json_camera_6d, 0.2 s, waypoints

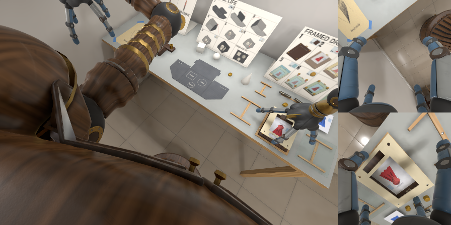R 588 71 716, 0 42 91, 63 -71 33, 187, tips 0 -103 179, 137 0 165, 0 103 179, -137 0 165. L -358 -404 647, 0 43 90, 89 41 -20, 195, tips 0 110 179, 110 0 179, 0 -110 179, -110 0 179. Base. Camera 727, 0 -43 -90
{"right": {"position": [0.588, 0.071, 0.716], "rotation": [-0.779, -0.569, 0.264, 0.627, -0.706, 0.328], "gripper": 0.187, "thumb": [0.000, -0.103, 0.179], "index": [0.137, 0.000, 0.165], "middle": [0.000, 0.103, 0.179], "ring": [-0.137, 0.000, 0.165]}, "left": {"position": [-0.358, -0.404, 0.647], "rotation": [0.455, -0.804, 0.383, 0.891, 0.409, -0.198], "gripper": 0.195, "thumb": [0.000, 0.110, 0.179], "index": [0.110, 0.000, 0.179], "middle": [0.000, -0.110, 0.179], "ring": [-0.110, 0.000, 0.179]}, "base": [0.000, 0.000, 0.000]}

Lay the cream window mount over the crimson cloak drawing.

{"right": {"position": [0.596, 0.077, 0.715], "rotation": [-0.778, -0.568, 0.270, 0.629, -0.705, 0.329], "gripper": 0.172, "thumb": [0.000, -0.101, 0.180], "index": [0.136, 0.000, 0.165], "middle": [0.000, 0.100, 0.180], "ring": [-0.137, 0.000, 0.165]}, "left": {"position": [-0.359, -0.405, 0.648], "rotation": [0.455, -0.804, 0.383, 0.891, 0.409, -0.198], "gripper": 0.195, "thumb": [0.000, 0.110, 0.179], "index": [0.110, 0.000, 0.179], "middle": [0.000, -0.110, 0.179], "ring": [-0.110, 0.000, 0.179]}, "base": [0.000, 0.001, 0.000]}
